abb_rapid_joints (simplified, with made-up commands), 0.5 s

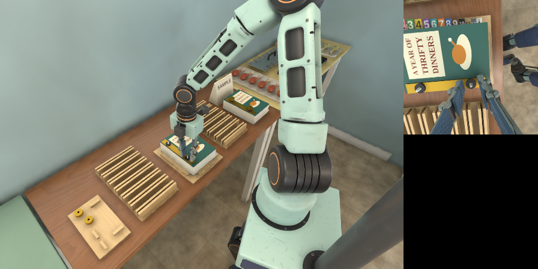R joints 68 32 51 130 -43 37 -64, 362 -150 89, 0 -1 -100, -98 20 0, 30. Torso joints 430. Base. Camera 122 378 744, 24 -68 -69, -93 -36 2
MoveAbsJ [68.4,31.6,51.2,129.5,-42.9,37.5,-63.7], v10, fine, tool0;
g_MoveTo 29.8;
Set_torso [430.0];
Set_base [0.0,0.0,0.0];

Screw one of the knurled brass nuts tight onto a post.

MoveAbsJ [68.8,29.3,59.7,125.6,-37.1,45.0,-72.9], v150, fine, tool0;
g_MoveTo 40.8;
Set_base [0.0,-0.1,0.0];
